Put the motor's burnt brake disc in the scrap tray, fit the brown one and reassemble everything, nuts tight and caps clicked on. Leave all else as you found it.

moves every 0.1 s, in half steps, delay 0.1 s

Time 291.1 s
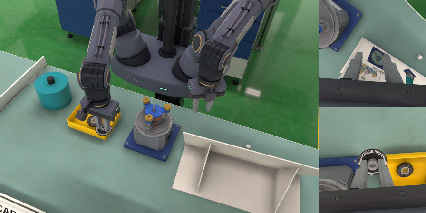C548 R464692403500600500406500535018e467614477 L546684415500600500595500530037e588600476

R589434536e543474539 L598536489500386498500
R593436536 L600538489500386498500
R595444538 L598542489500388498500
R595450540 L595546488500386498500
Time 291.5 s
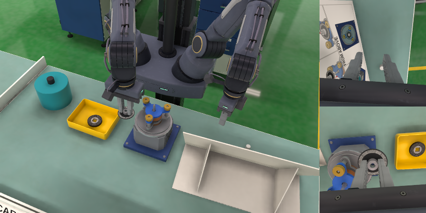C548 R486678411500600500406500535018e477606488 L570694412500600500532500595037e589599480

R589466536 L589548488498388500500
R580482533 L588552490498386500500
R558506524 L578554493500384498500
R533522516 L562552494500388498500
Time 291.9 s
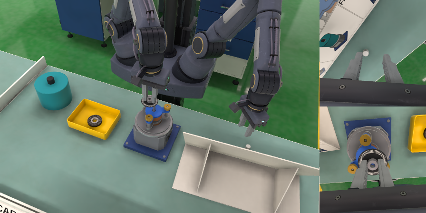C548 R502674417500600500406500534018e484605493 L588705410500600500452500588037e591602475

R513518509 L540546495500388498500e516518471
R502506506 L522538499500394500500
L510522501500430500500
hold
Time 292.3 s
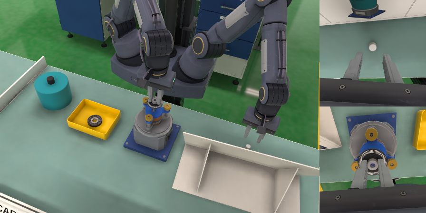C548 R504676418500600500406500535018e484605493 L595713409500600500407500536037e593605470

R498498502
hold
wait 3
R496498502
hold
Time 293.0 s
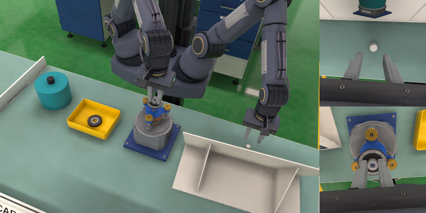C548 R504676418500600500406500534018e484605493 L595713409500600500406500535037e593605470

hold
hold
R498504504 L498508500
R498512504 L496520500
R500520502 L496532502
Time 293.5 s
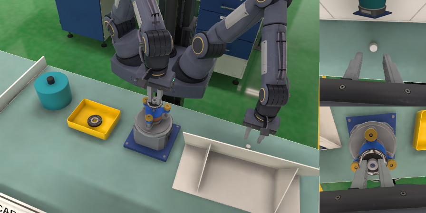C548 R504677418500600500406500535018e484605493 L594715408500600500406500535037e594606468

R500526502 L496538502
R498528502 L498542502
R498526504 L498542502
R498518504 L500532502
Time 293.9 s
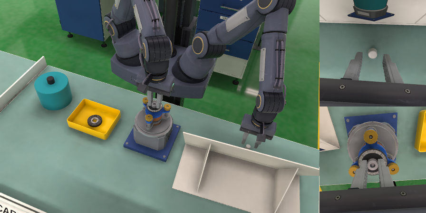C548 R504683418500600500406500534018e485606492 L594723408500600500406500535037e595609463

R500512504 L500518502
L500506502498498498500
hold
L498498502500500500500
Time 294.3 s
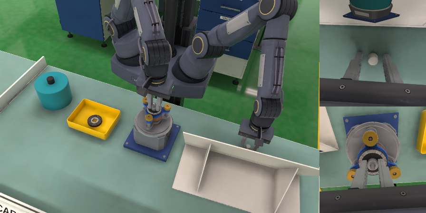C548 R504685418500600500406500534018e485606492 L594727408500600500406500534037e596610461

hold
hold
R498502502500500500514 L500496502500500500463
hold
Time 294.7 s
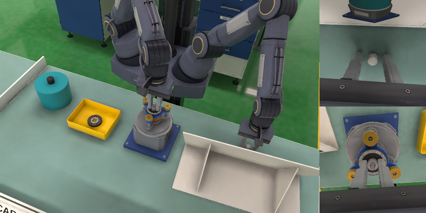C548 R504685418500600500406500534018e485606492 L594727408500600500406500535037e596610461

hold
hold
L498498502
R500498504
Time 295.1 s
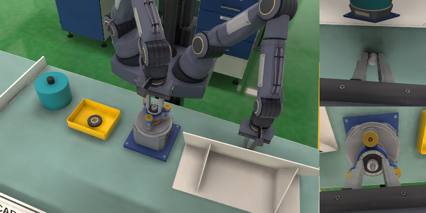C548 R504685418500600500406500534032e485606492 L594727408500600500406500535017e596610461

hold
hold
hold
R498486502 L498490502
R498472502 L498480502
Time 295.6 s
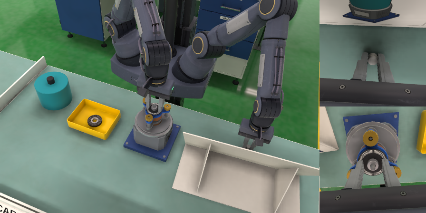C548 R504685418500600500406500534032e485606492 L594727408500600500406500535017e596610462

R498460504 L498466502
R492456505500500500518 L496456502
R465464516 L480440503
R434478530 L460428505
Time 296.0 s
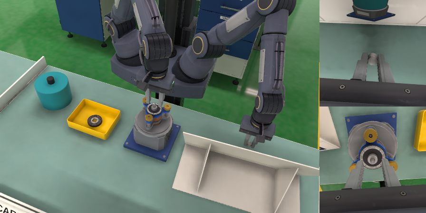C548 R503677419500600500406500534032e482604494 L594719408500600500406500535017e593606467

R409490542e455468543 L434424508
R401498547e453470543 L421432511
R399504549e449474544 L409438512
R399506547e447478542 L407444512
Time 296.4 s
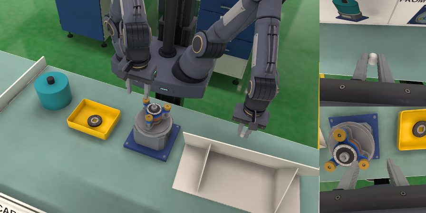C548 R484676427500600500406500534050e472597504 L580705410500600500406501535017e589601474

R401506547e448484538 L405450512
R401508545e450486537 L403452513
R401510547 L403454513
R401510547 L403456513
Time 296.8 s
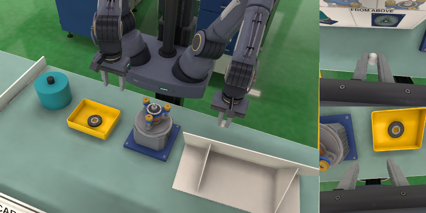C548 R463678436500600500406500534050e461594512 L559694412501600500406501535017e586599476

R401510547 L401458513
R399510547 L397460513
R399512547 L397462513
R401514547 L397464513
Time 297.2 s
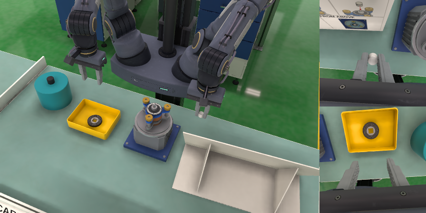C548 R442680446500600500406500534050e451593519 L538686414501600500406501535017e582600471

R403514545 L399466513
R401516547 L397468513
R401516547 L405472512e465514452
R403518545 L415478512
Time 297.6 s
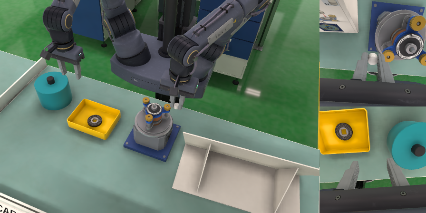C548 R422684455500600500406500534050e444594523 L517679416500600500406500535017e575602462

R412520540 L436490508
R424522537e489504489 L454498505
R444522528 L476502504
R465520518
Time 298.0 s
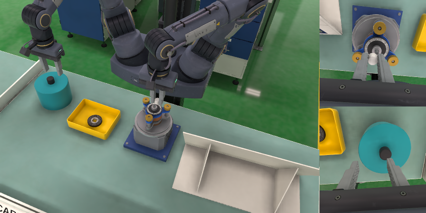C548 R404688463500600500406500535050e441595522 L504677418500600500406500535017e570603457

R483512509
R494504504
hold
hold
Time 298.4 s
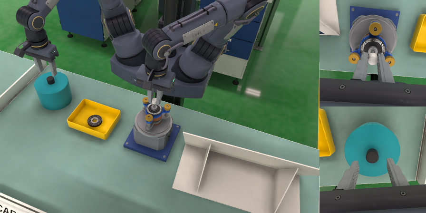C548 R400691464500600500406500534050e441595521 L504677418500600500406500535017e570603457

hold
R502498502
R504498502 L504498500
hold
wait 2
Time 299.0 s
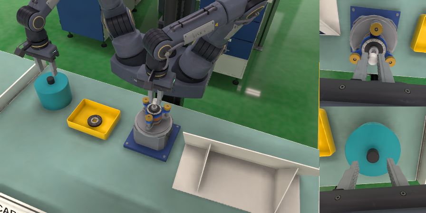C548 R401691464500600500406500534050e441595521 L504677418500600500406500535017e570603457

R502518502 L498506502
R502538502 L496512504
R500546502 L498514502
R500542502 L500514502
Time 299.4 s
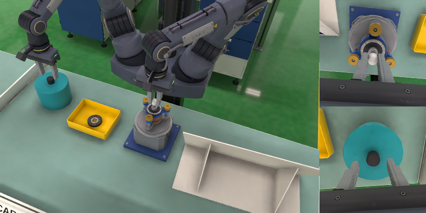C548 R401697464500600501406500535050e440596517 L503679418500600500406500535017e570604457

R502532502 L502514502
R502520500 L502514502
L502514502
R500502502 L500516502
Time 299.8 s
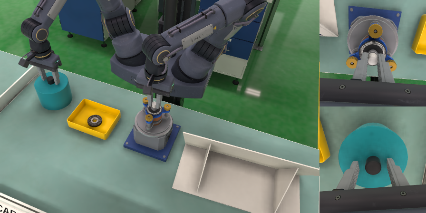C548 R401702464500600500406500534050e440597514 L504682418500600500406500535017e569604456

L502516502
R500498502 L502518502
L502520502
hold
hold
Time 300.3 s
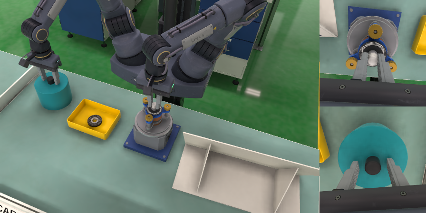C548 R401702464500600500406500534050e440597514 L504682418500600500406500534017e569604456

L502506502
R500498500500500500460 L502496502
R500498502500500500460 L502494502
R502496502500500500460
R502498502500500500460
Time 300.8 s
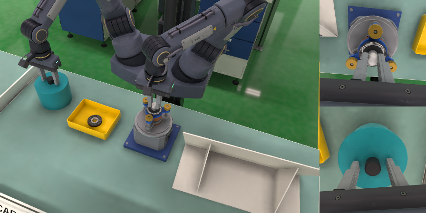C548 R400702464500600501406500535034e440597514 L504682418500600500406500535017e569604456

R502498502498500500473
hold
hold
hold
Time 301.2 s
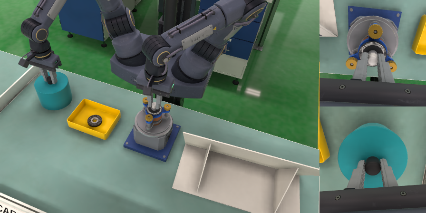C548 R401702464500600500406500535027e440597514 L504682418500600500406500535017e569604456

R502498502500500500500
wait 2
L502492502500500498515
hold
R500498502
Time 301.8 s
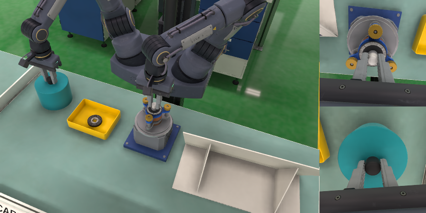C548 R401702464500600500406500534027e440597514 L504682418500600500406500535017e569604456

hold
hold
L500500504500500500500
L500502502
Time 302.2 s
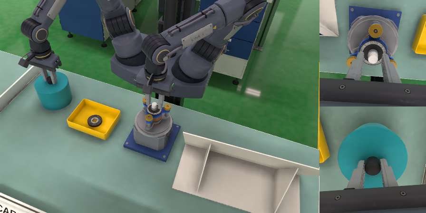C548 R400702464500600500406500534027e440597514 L504681418500600500406500534032e569604456

hold
hold
hold
R502490502 L502476502
R502480502 L508456501
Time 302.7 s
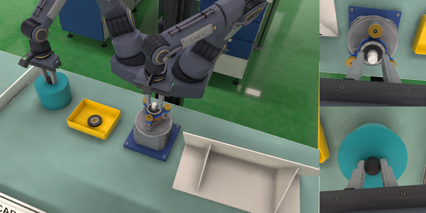C548 R401702464500600500406500535027e440597515 L504680418500600500406500534032e569604456

R500466502 L538452499
R504454500 L572462495
R520436493 L598472491
R537424485 L610480491
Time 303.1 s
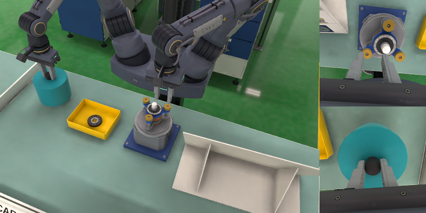C548 R402693464500600500406500535027e441595520 L516672416500600500406500534032e577600465

R557426476 L614486490
R572432469 L618488490500500500500
R584440464 L616490490
R588446462e524494500 L613494488
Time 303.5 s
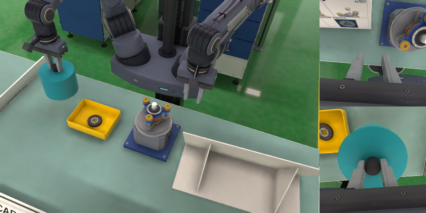C548 R416678458500600500406500535027e443594526 L540669414500600500406500535032e584598478

R592450460 L615496488
R592454460 L613498488
R592458460 L604500491
R592460462 L590504494
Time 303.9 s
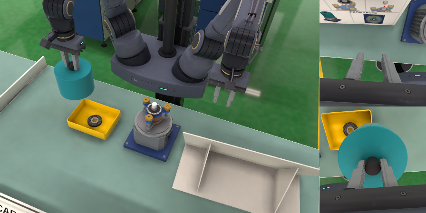C548 R435669449500600500406500535027e449593524 L563669412500600500406500535032e585597486

R594462462 L570510495
R596464460 L550512497
R595466458 L526508498
R596466460
